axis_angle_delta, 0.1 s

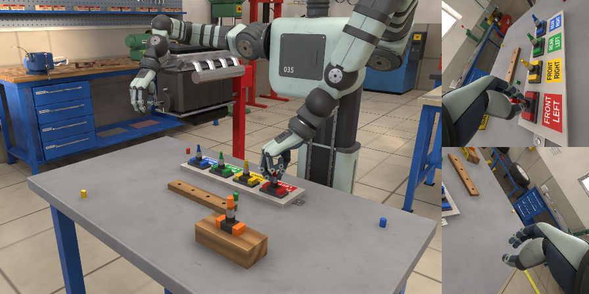R 431 -349 154, 0 1 -100, 97 26 0, 22, tips 12 22 104, 20 56 105, 5 57 105, -8 34 55. L 410 111 59, -1 0 -100, -76 65 1, 6, tips 14 -30 104, 20 -48 105, 5 -50 104, -8 -34 50. Base. Camera 1074 538 411, -70 -63 -34, -67 74 0

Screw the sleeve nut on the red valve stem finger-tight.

right position: 0.0 0.1 0.0; rotation: -0.90 0.43 -0.07 0.1; thumb: 0.0 -0.1 0.0; index: 0.0 0.0 0.0; middle: 0.0 0.0 0.0; ring: 0.0 0.0 0.0
left position: 0.2 0.1 -0.1; rotation: -0.03 0.00 -1.00 27.5; gripper: 0.0; thumb: -0.1 -0.9 -0.3; index: -0.1 0.6 -0.2; middle: 0.0 0.5 -0.2; ring: 0.0 -0.1 -0.1
base: 0.0 0.0 0.0
